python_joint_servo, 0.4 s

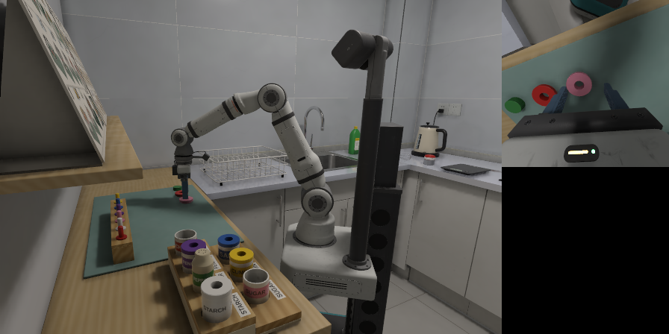R joints -3 20 99 1 61 -21, 572 30 53, 0 1 -100, -39 92 1, 70. Torso joints 340. Base. Camera 84 1053 435, 20 -95 -24, -98 -21 0
arm.servo_j([-0.053, 0.348, 1.732, 0.013, 1.064, -0.359])
arm.gripper.move(0.070)
torso.move(0.340)
base.move(0.000, 0.000, 0.000)

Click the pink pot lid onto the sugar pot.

arm.servo_j([-0.031, 0.363, 1.720, 0.007, 1.058, -0.378])
